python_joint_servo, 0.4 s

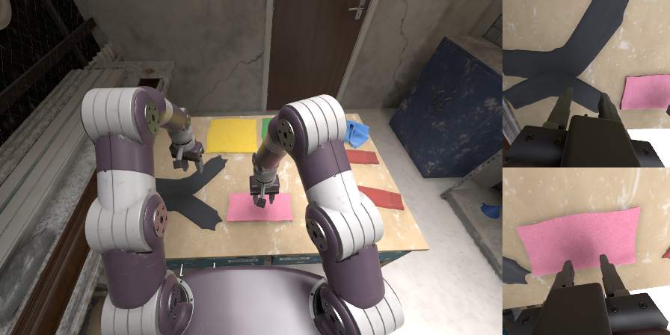R joints -23 43 -2 115 -2 24 22, 411 -44 905, 0 -2 -100, 4 -100 2, 46. L joints 3 39 -2 99 -1 42 -14, 498 211 980, 1 1 -100, -20 -98 -1, 46. Torso joints 729. Base. Head 0 52. Camera 18 1 1598, 62 0 -79, 0 -100 0
right.servo_j([-0.400, 0.757, -0.035, 2.012, -0.032, 0.415, 0.385])
right.gripper.move(0.046)
left.servo_j([0.046, 0.685, -0.027, 1.736, -0.012, 0.739, -0.240])
left.gripper.move(0.046)
torso.move(0.729)
base.move(0.000, 0.000, 0.000)
head.move(-0.001, 0.906)

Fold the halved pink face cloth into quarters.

right.servo_j([-0.405, 0.760, -0.032, 2.011, -0.005, 0.404, 0.398])
left.servo_j([0.051, 0.686, -0.027, 1.731, 0.002, 0.743, -0.221])
